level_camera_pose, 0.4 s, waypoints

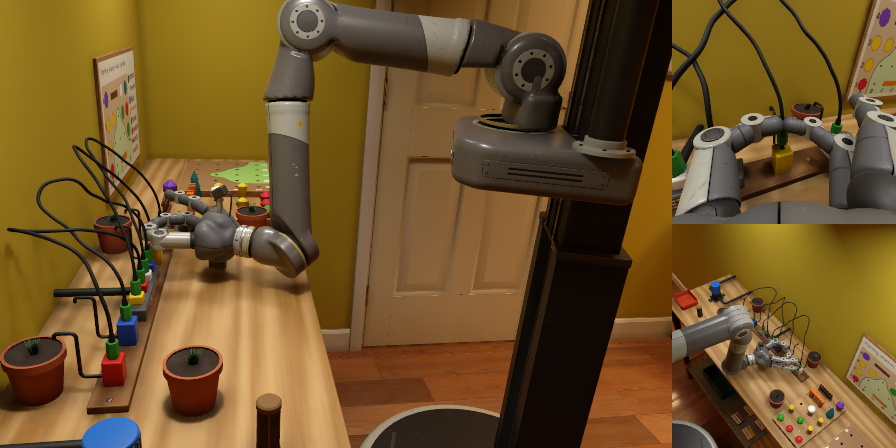R -330 390 978, -98 -5 18, 18 0 98, 0, tips 0 -13 159, 30 94 177, 0 8 161, -30 94 177. Camera 481, 2 35 94, 100 -6 0
R417597494402495518518500598000t500500500i500500500m500500500r500500500

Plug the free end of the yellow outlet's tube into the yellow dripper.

R418599494t500520486i500501499m500469475r500501499
